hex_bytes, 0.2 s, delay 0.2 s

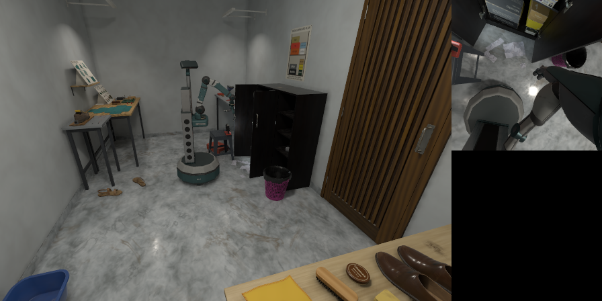R 28 645 2490, -65 74 14, 72 67 -20, 96, tips 15 -36 107, 21 130 107, 4 130 108. Base. Camera 1460, 0 41 91, 100 0 0

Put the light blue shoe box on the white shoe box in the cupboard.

8027D782183675B73F000800800800800800800800800800800800800
